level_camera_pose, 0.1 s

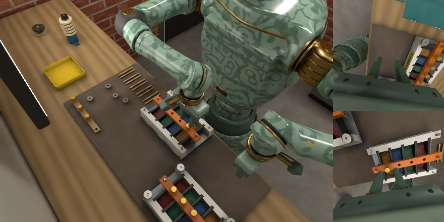R 74 660 423, 0 100 1, -64 -1 77, 30. L 226 641 248, 0 100 0, -76 0 -65, 36. Base. Camera 1597, 1 82 57, 100 -1 0
R518665356500600501436499577030 L557660312500600500424500435036 B500500500

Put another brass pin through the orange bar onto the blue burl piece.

R508664358500600501436499577030
